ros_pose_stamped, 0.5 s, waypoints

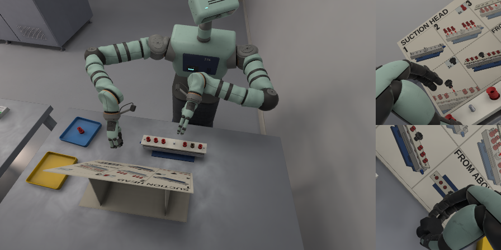R 588 -308 932, 0 1 -100, 100 5 0, 23, tips 12 20 104, 20 55 105, 6 56 105. L 520 -44 1011, 36 -23 -91, -93 -4 -36, 59, tips 13 -3 104, 20 -75 106, 5 -75 105. Base. Camera 936 2 1611, -58 -3 -81, -12 99 6
right_pose: {position: {x: 0.5879, y: -0.3080, z: 0.9319}, orientation: {x: -0.690, y: -0.723, z: -0.003, w: 0.001}}
right_gripper: {position: 0.0235}
right_thumb: {thumb_x: 0.0124, thumb_y: 0.0195, thumb_z: 0.1041}
right_index: {index_x: 0.0203, index_y: 0.0551, index_z: 0.1052}
right_middle: {middle_x: 0.0057, middle_y: 0.0562, middle_z: 0.1054}
left_pose: {position: {x: 0.5198, y: -0.0442, z: 1.0108}, orientation: {x: -0.691, y: 0.690, z: -0.211, w: 0.048}}
left_gripper: {position: 0.0592}
left_thumb: {thumb_x: 0.0127, thumb_y: -0.0034, thumb_z: 0.1043}
left_index: {index_x: 0.0196, index_y: -0.0751, index_z: 0.1056}
left_middle: {middle_x: 0.0054, middle_y: -0.0753, middle_z: 0.1049}
base: {forward: 0.0000, left: 0.0000, turn_left: 0.000}

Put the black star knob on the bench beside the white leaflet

right_pose: {position: {x: 0.5881, y: -0.3084, z: 0.8887}, orientation: {x: -0.692, y: -0.722, z: 0.000, w: 0.002}}
right_gripper: {position: 0.0087}
right_thumb: {thumb_x: 0.0154, thumb_y: 0.0345, thumb_z: 0.1001}
right_index: {index_x: 0.0183, index_y: 0.0471, index_z: 0.1032}
right_middle: {middle_x: 0.0047, middle_y: 0.0482, middle_z: 0.1024}
left_pose: {position: {x: 0.5197, y: -0.0441, z: 1.0109}, orientation: {x: -0.691, y: 0.690, z: -0.211, w: 0.048}}
left_gripper: {position: 0.0598}
left_thumb: {thumb_x: 0.0128, thumb_y: -0.0030, thumb_z: 0.1042}
left_index: {index_x: 0.0196, index_y: -0.0754, index_z: 0.1055}
left_middle: {middle_x: 0.0053, middle_y: -0.0747, middle_z: 0.1051}
base: {forward: 0.0000, left: 0.0001, turn_left: 0.000}
